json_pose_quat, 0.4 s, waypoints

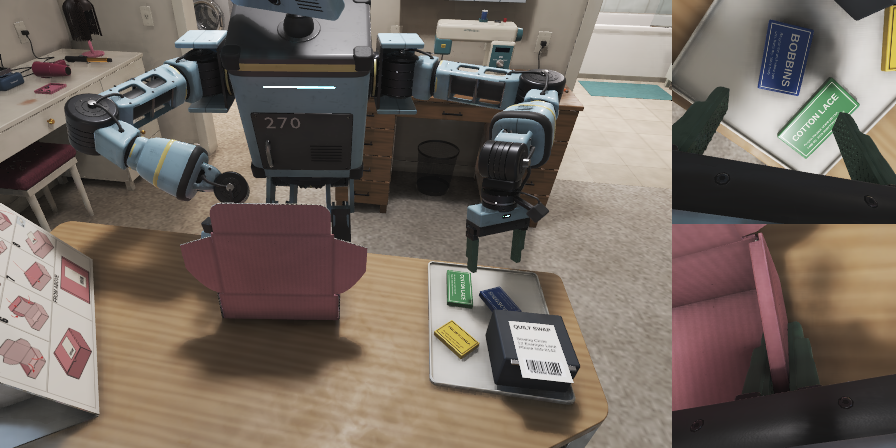R 539 -127 26, 61 -1 -80, 0 -100 1, 9. L 515 414 93, 22 8 -97, 31 -95 -1, 91. Base. Camera 1178 97 669, -80 -1 -59, -1 100 1
{"right": {"position": [0.539, -0.127, 0.026], "rotation": [0.006, 0.947, -0.001, 0.320], "gripper": 0.009}, "left": {"position": [0.515, 0.414, 0.093], "rotation": [0.022, -0.981, -0.154, -0.114], "gripper": 0.091}, "base": [0.000, 0.000, 0.000]}

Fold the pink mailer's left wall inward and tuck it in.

{"right": {"position": [0.538, -0.128, 0.021], "rotation": [0.010, 0.944, -0.002, 0.329], "gripper": 0.000}, "left": {"position": [0.526, 0.418, 0.079], "rotation": [0.023, -0.980, -0.159, -0.116], "gripper": 0.076}}
